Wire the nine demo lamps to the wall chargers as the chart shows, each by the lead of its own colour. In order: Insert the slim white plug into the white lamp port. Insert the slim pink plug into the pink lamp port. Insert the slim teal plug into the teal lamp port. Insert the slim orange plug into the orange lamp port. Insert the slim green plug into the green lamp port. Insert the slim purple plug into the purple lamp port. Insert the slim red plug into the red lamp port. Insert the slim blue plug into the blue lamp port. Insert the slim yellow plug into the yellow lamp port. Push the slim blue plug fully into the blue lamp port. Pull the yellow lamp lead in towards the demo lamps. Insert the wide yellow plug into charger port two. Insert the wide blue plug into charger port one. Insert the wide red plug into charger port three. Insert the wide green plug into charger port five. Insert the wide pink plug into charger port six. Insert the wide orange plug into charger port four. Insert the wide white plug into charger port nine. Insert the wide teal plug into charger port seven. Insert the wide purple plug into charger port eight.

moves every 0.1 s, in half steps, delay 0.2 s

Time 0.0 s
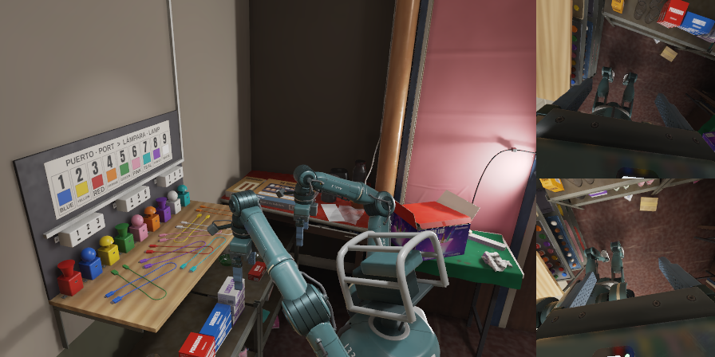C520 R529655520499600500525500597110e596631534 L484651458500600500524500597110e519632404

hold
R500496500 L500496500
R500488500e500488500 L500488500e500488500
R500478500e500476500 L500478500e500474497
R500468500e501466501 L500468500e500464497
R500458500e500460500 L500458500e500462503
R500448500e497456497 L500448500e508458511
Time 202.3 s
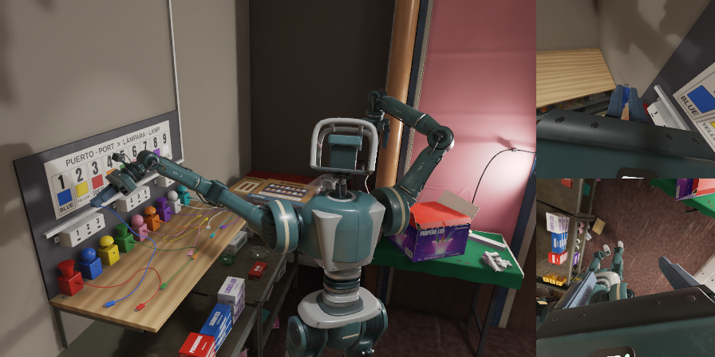C520 R609605618500600501596500529110e656582569 L364615505434544439432500573012e449637574

L511390497483500519500
L507390499483500519500
L504388501483500519500
L500388503484500518500e496458479
L499390504486500517500e498450474
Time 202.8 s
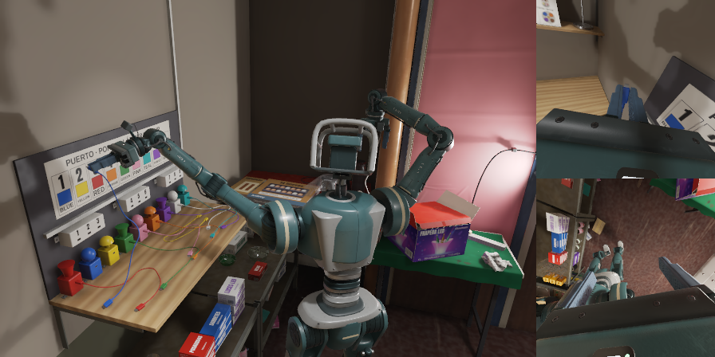C520 R609606618500600501596500529110e656583569 L367585505429522434432500573012e449629571

L499392504490500513500
L497396503493500507500
L497414500
L499436499
L499464501
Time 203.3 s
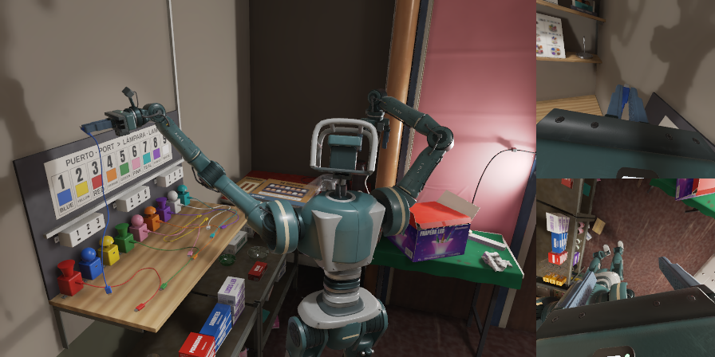C520 R609606618500600501596500529110e656583569 L366557505427508432431501573012e448614562

hold
hold
hold
hold
hold
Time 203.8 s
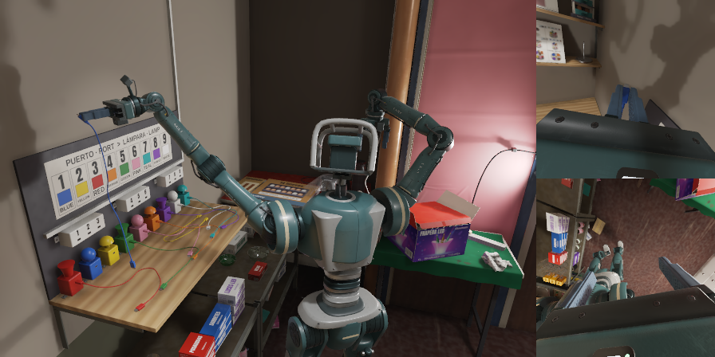C520 R609606618500600501596500529110e656583569 L366550506427508432432501573012e449607556

hold
hold
hold
hold
hold
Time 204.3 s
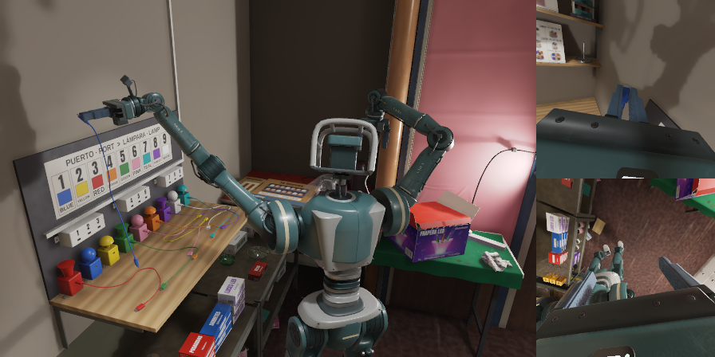C520 R609606618500600501596500529110e656583569 L366550506427508432432501573012e449607556

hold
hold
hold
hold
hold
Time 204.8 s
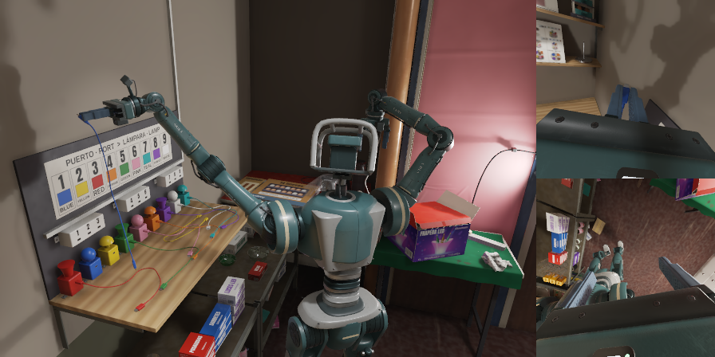C520 R609606618500600501596500529110e656583569 L366550506427508432432501573012e449607556

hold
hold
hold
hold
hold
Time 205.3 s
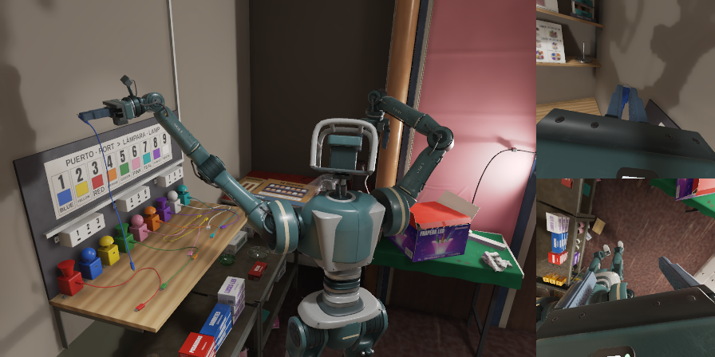C520 R609606618500600501596500529110e656583569 L366550506427508432432501573012e449607556

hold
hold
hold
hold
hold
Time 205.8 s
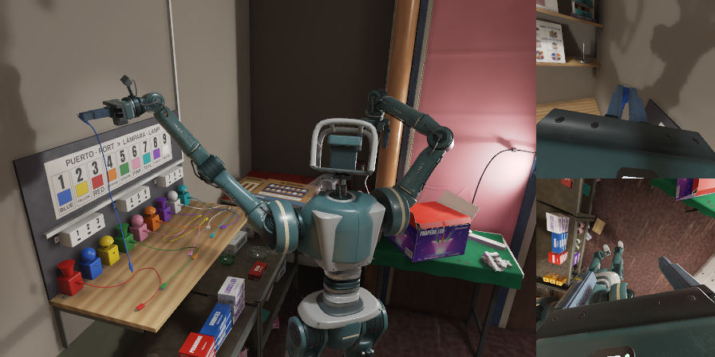C520 R609606618500600501596500529110e656583569 L366550506427508432432501573012e449607556

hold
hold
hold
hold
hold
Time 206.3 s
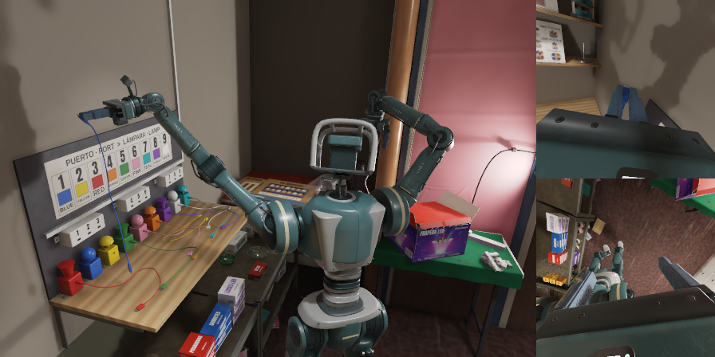C520 R609606618500600501596500529110e656583569 L366550506427508432432501573012e449607556

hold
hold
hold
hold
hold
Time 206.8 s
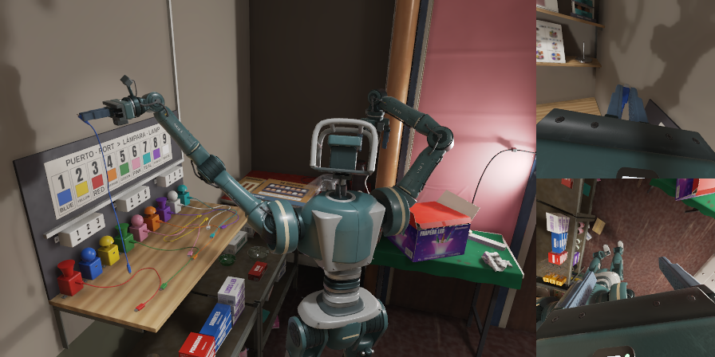C520 R609606618500600501596500529110e656583569 L366550506427508432432501573012e449607556

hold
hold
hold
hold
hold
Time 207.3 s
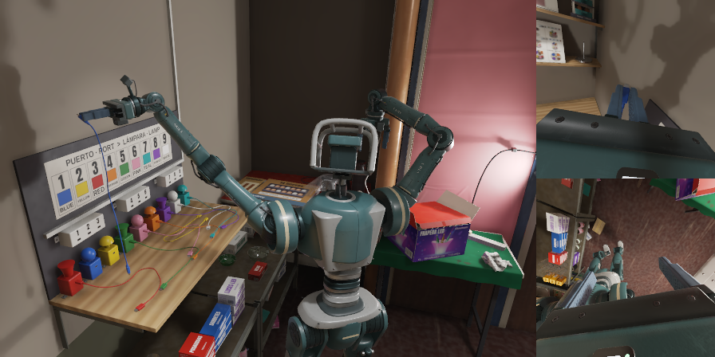C520 R609606618500600501596500529110e656583569 L366550506427508432432501573012e449607556

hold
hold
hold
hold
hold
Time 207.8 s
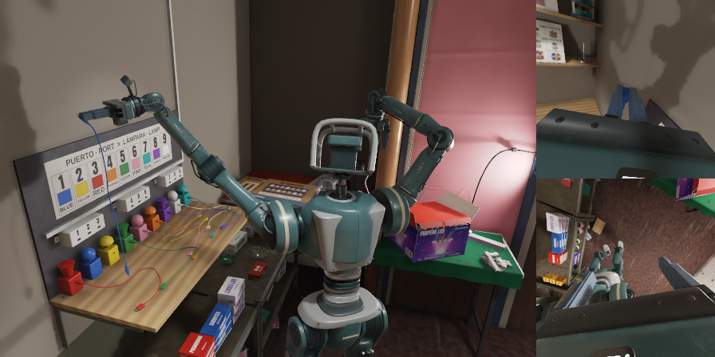C520 R609606618500600501596500529110e656583569 L366550506427508432432501573012e449607556

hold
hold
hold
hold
L511500506499504501500
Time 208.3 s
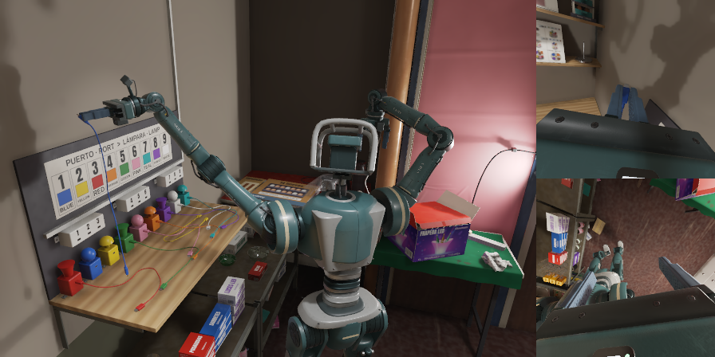C520 R609606618500600501596500529110e656583569 L366550506427508432432501573012e449607556

L521500513499506501500
L531500520500508500500
L532500522501508499500
L528500518500508500500
L521500513500506500500
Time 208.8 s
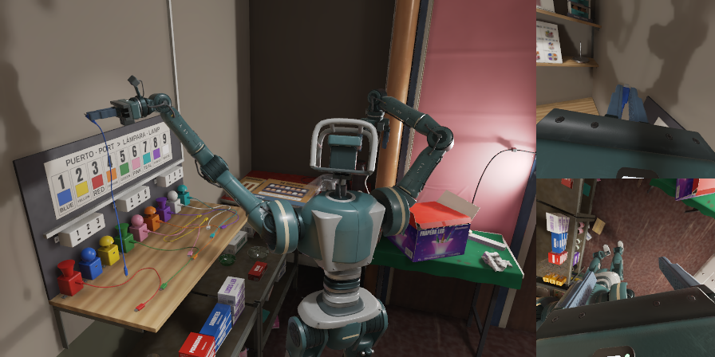C520 R609606618500600501596500529110e656583569 L371550509424507436436500576012e451608561

L515502507500504500500
L513506507500504500500
L517510512500506500500e519506526
L524514516500508500500
L531514518500508500500
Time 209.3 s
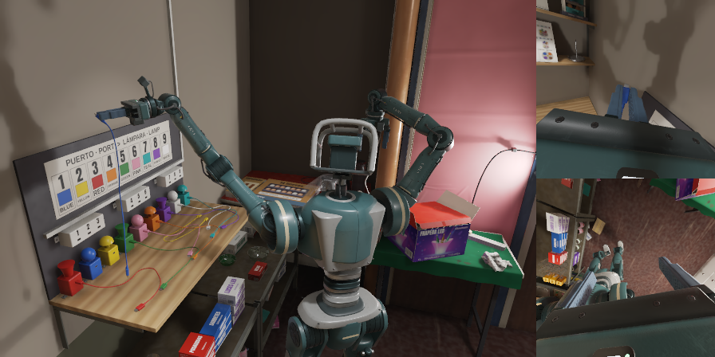C520 R609606618500600501596500529110e656583569 L376551512420507440440500580012e455610567

L531514518500508500500
L521512513
L513510510501504499500
L507522510
L504536510
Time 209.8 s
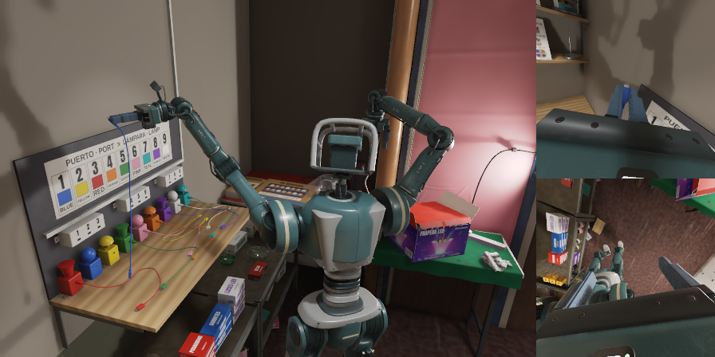C520 R609606618500600501596500529110e656583569 L383554516417507445445500583012e461612575

L501538510
L501534510
L501526507
L501522504
L501520504
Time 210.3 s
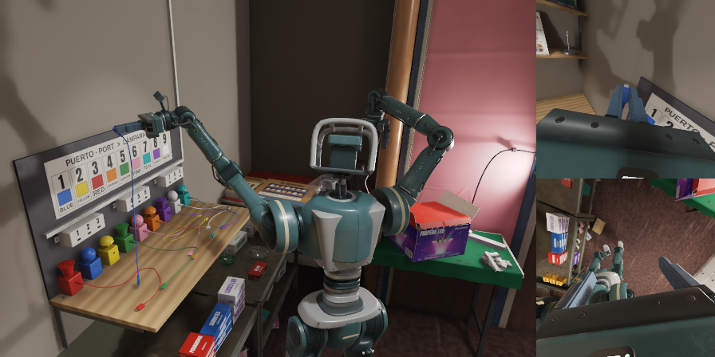C520 R609606618500600501596500529110e656583569 L384563519416507446446500584012e462619579

L501518504
L500518506
L501518504
L503518506
L501518504
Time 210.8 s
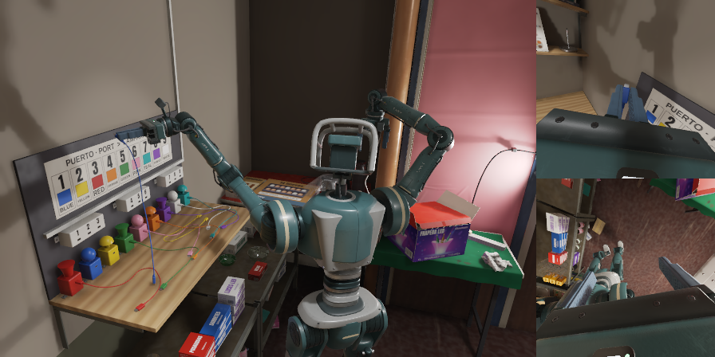C520 R609606618500600501596500529110e656582569 L384568520416507446446500584012e463624582

L500512503
hold
L500500500
hold
hold
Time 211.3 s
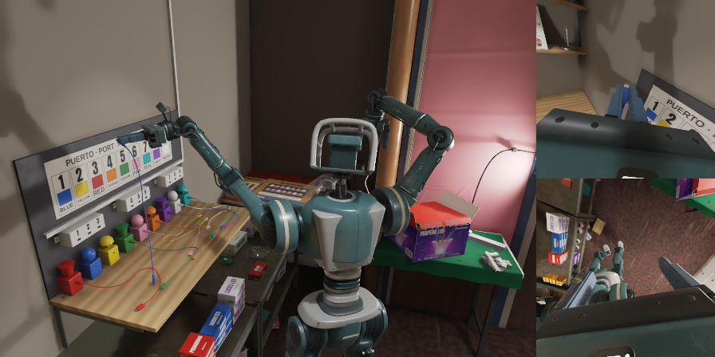C520 R609606618500600501596500529110e656582569 L384571521416507446446500584012e463627583

hold
L504526521503500494500
L508552545506500489500
L511572567509500483500e533540529
L511584575512500480500
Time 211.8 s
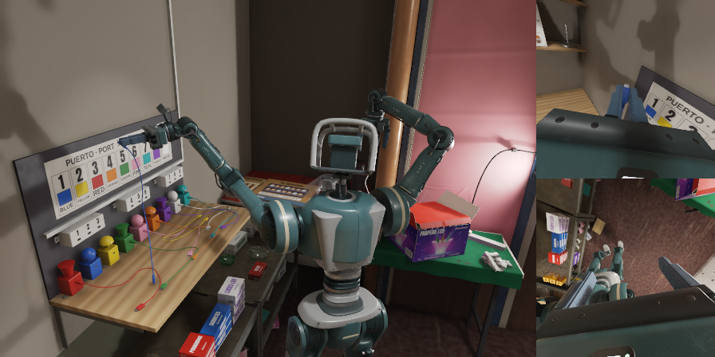C520 R609605618500600501596500529110e656582569 L385575524416510446446500584012e464628584

L513588577513506479500
L513590577513512479500
L513590579512518480500
L514590581510520479500
L514590581507522479500
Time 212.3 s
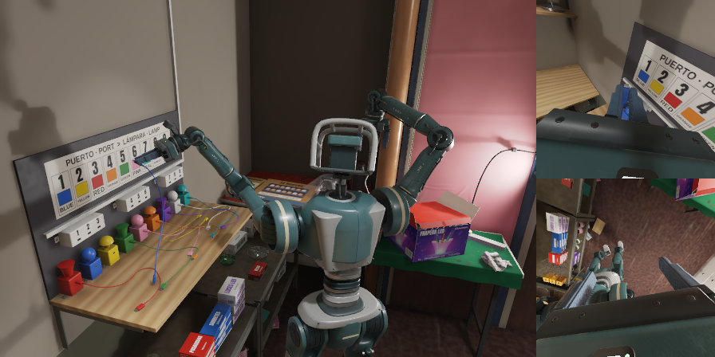C520 R609606618500600501596500529110e656583569 L388597544417530453451500587012e474639591

L511590572507524479500
L499598542509524478500e537514512
Re501500499 L487602510508526476500e518506505
L478602480508526476500
L474600461506524477500
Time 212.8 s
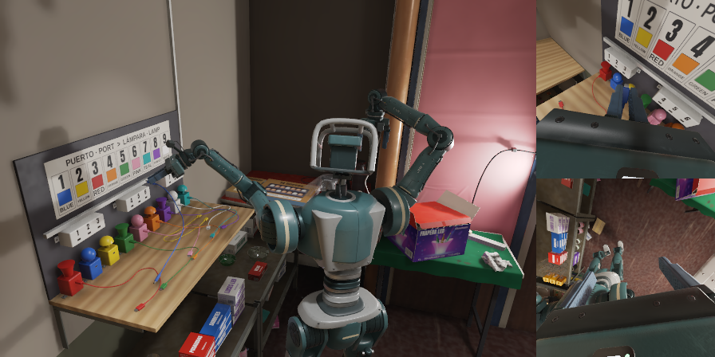C520 R609606619500600501596500529110e656583569 L389623561417549475471501596012e486647596

L471600453503524477500
L473598451503524477500
L473596451503522477500
L471596453500522477500
L470598454499524476500
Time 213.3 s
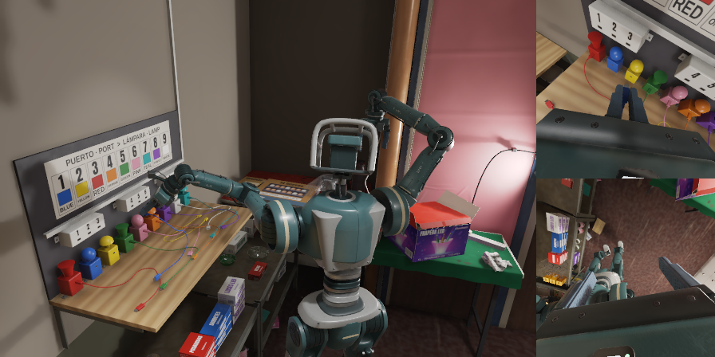C520 R609606618500600501596500529110e656583569 L383647551424565494492500600012e479647594

L468596456498524477500
L457590458498526480500
L441582462498526483500
L430578465497526489500
L426572469500522494500e432510435
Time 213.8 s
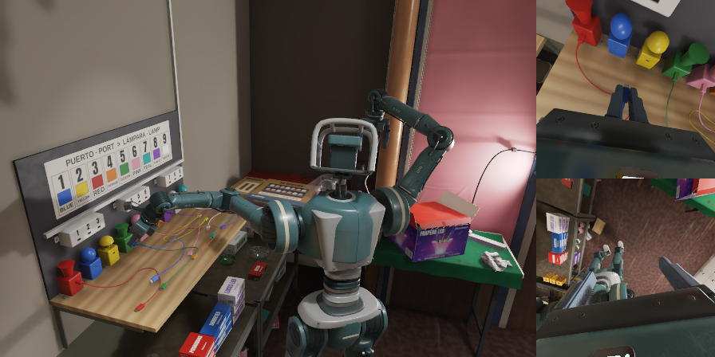C520 R609606618500600501596500529110e656583569 L372676538442581510517500599012e460649584

L425562477500512497500
L430552487499504499500
L442536500
L457518508
L477506508
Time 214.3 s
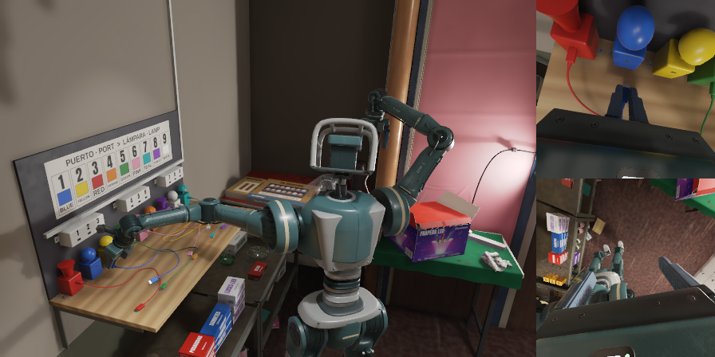C520 R609606618500600501596500529110e656583569 L353693531448584517530500595012e443653567

hold
hold
hold
L500500500500502500500
hold
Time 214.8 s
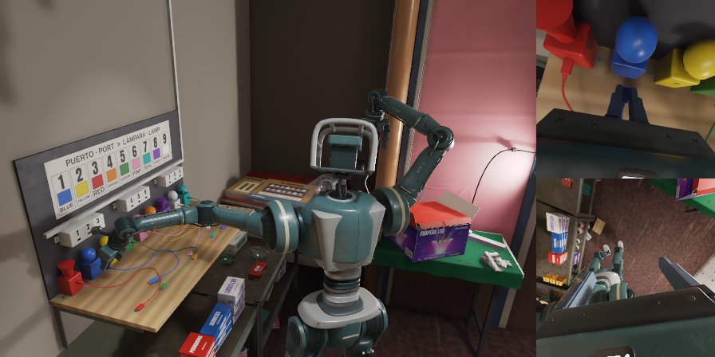C520 R609606618500600501596500529110e656583569 L348694533447583516530500596012e441654564

hold
hold
hold
hold
hold
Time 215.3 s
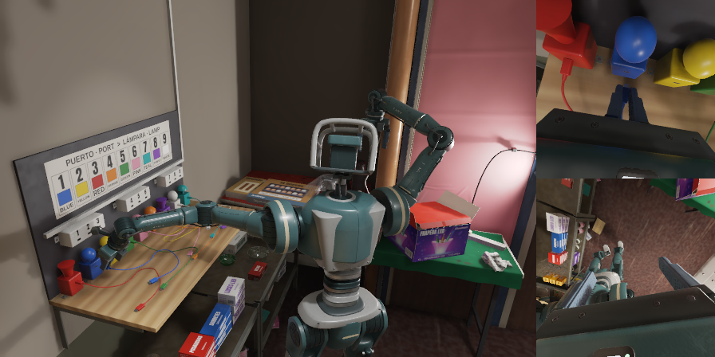C520 R609606618500600501596500529110e656583569 L348694533448583517530500595012e441654564

hold
L492494500
L482490501
L482494501
L487500501
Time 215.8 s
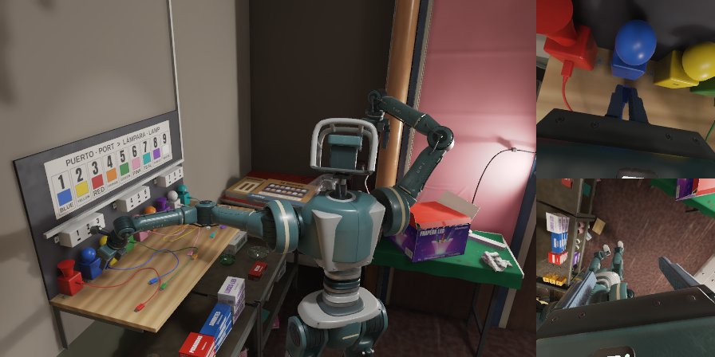C520 R609606618500600501596500529110e656583569 L347694533448584517530500595012e441654563

L493502501
L493504501
L491504503
L490502504
L490500504
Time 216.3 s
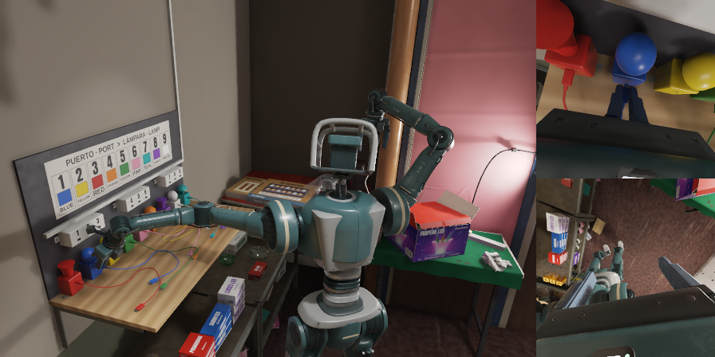C520 R609606618500600501596500529110e656583569 L344694533448584517530500595012e439653561

L487498504
L487498504
L487500504
hold
L490500504
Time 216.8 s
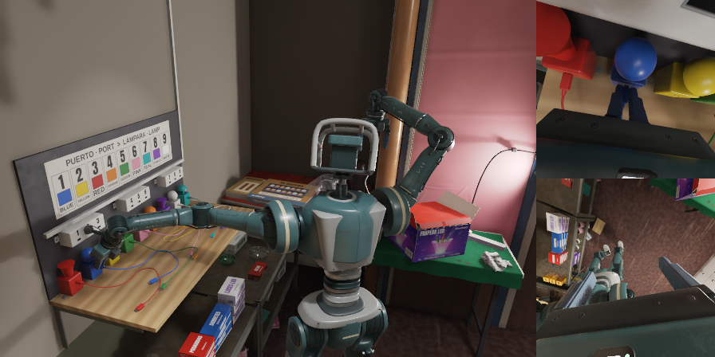C520 R610606618500600501596500529110e656583569 L343694534449584516531500595012e438654559

hold
hold
L486500505
L484500507
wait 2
L494498503
L503496500
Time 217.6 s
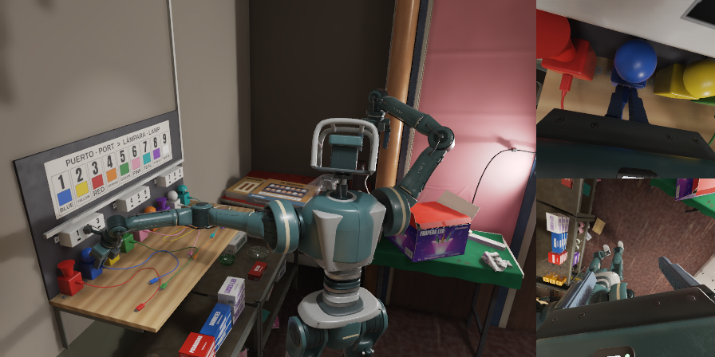C520 R610606618499600501596500529110e656583569 L342694534449585516530500595012e437654558

L506494500
hold
hold
L504494501500500500518
hold
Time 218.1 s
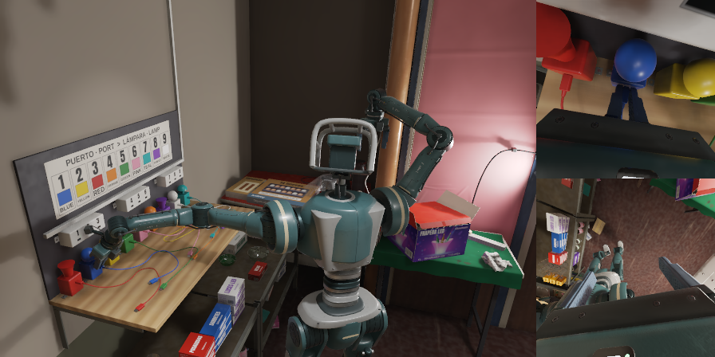C520 R609605618500600501596500529110e656583569 L342694534448584516530500595012e438654560

hold
hold
L499502499
hold
hold
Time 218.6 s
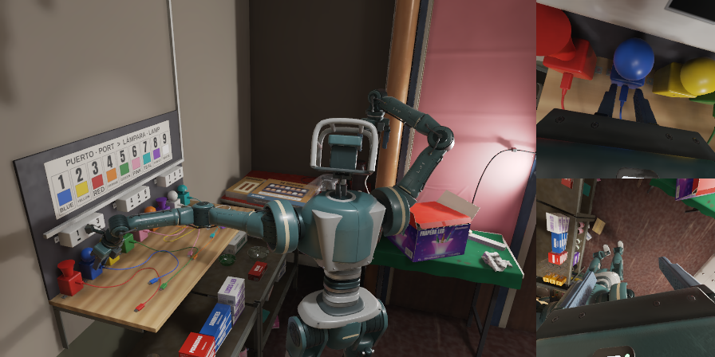C520 R609606618500600501596500529110e656583569 L343693534448584516530500595030e438654560

hold
L516476499
L534456504500504500500
L550460532500516500500e527478543
L557478562500526500500
L561494583500532500500
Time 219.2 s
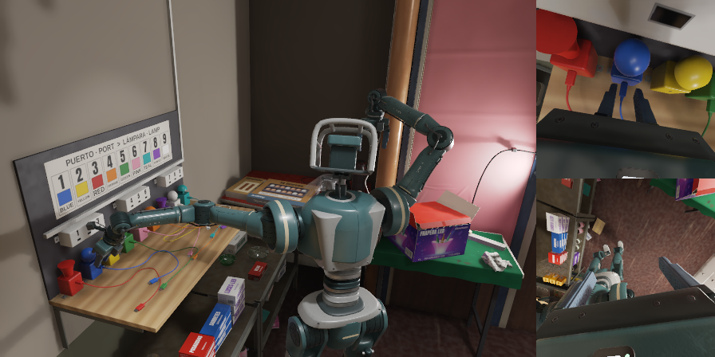C520 R609606618500600501596500529110e656583569 L346689534448584517531500595030e440652563

L560502595501536501500
L562506599503538500500
L563508600501540499500
L563508600500540500500e549498542
L563506600500538500500
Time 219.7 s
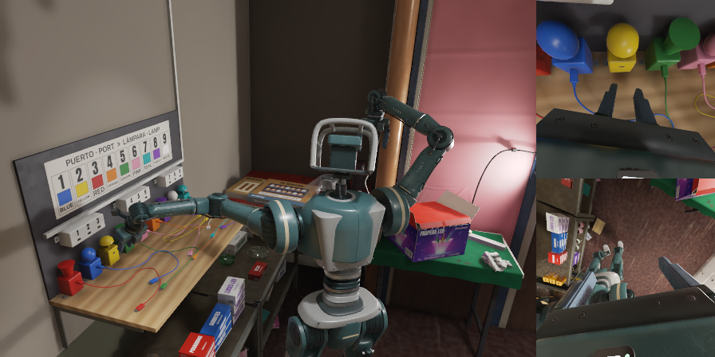C520 R609606618500600501596500529110e656582569 L360686553453583530554501584030e452651577

L562506599501538499500
L563506597501538499500
L563506597500538500500
L563506597501538501500
L562508596503538500500e546500522
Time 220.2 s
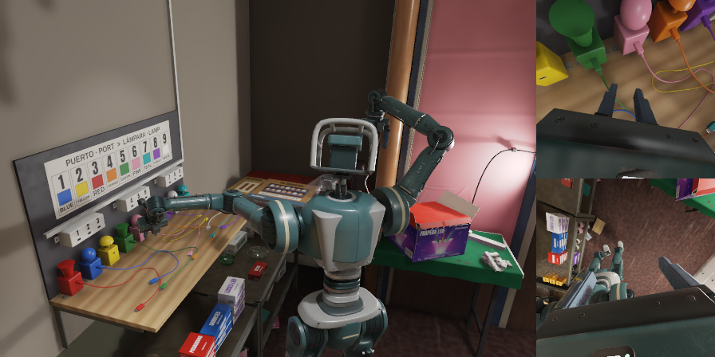C520 R609606618500600501596500529110e656582569 L377688580467583545581500559030e465652587

L562506596501538499500e543496519
L565506596501538499500e538496516
L565506596501538499500
L563506595501538499500
L563506595501538501500
